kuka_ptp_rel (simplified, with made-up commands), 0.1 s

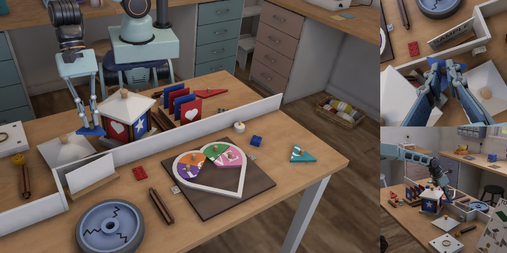R joints 85 57 79 110 114 -42 10, 556 -219 153, 49 6 -87, 16 -99 1, 12. Torso joints 330. Base. Camera 1282 -181 674, -74 26 -62, 30 95 4

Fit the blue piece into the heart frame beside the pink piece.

PTP_REL {A1 -4.67, A2 -2.05, A3 -2.25, A4 -0.55, A5 -2.16, A6 0.77, A7 7.70}
GRIP(0.0)
